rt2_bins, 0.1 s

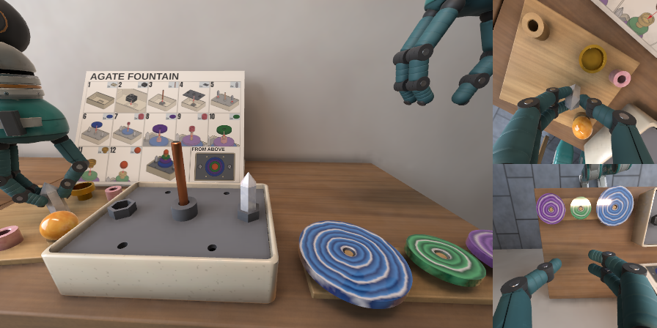R 420 -306 211, -1 1 -100, 16 99 1, 39, tips 0 -29 145, 12 28 146, -12 28 146. L 515 261 57, -1 0 -100, 37 -93 0, 8, tips 0 13 143, 12 -12 146, -12 -13 146. Base. Head -9 21. Camera 195 -14 210, 93 -14 -35, -15 -99 0

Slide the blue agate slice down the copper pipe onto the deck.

0 124 135 121 128 127 121 103 128 122 128 128 135 128 128 135 128 127 126 137 128 128 128 255 128 128 128 128 128 128 128 128 128 128 128 128 128 128
